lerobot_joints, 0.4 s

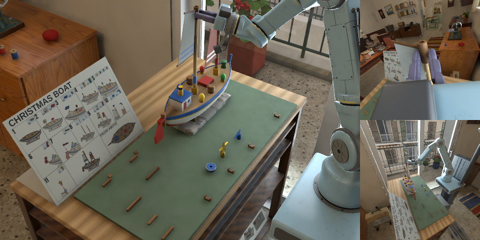R joints 35 26 13 116 -26 -82 49, 636 -114 427, 91 37 18, 38 -93 0, 15. Torso joints 575. Base. Camera -31 942 1054, 44 -62 -65, -82 -57 0
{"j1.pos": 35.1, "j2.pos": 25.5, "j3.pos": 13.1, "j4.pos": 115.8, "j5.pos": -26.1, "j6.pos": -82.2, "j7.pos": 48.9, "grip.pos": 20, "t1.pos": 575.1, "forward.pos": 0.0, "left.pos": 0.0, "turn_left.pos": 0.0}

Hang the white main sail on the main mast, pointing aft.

{"j1.pos": 35.2, "j2.pos": 26.5, "j3.pos": 13.2, "j4.pos": 116.3, "j5.pos": -25.5, "j6.pos": -83.3, "j7.pos": 47.9, "grip.pos": 11, "t1.pos": 575.1, "forward.pos": 0.0, "left.pos": 0.0, "turn_left.pos": 0.0}
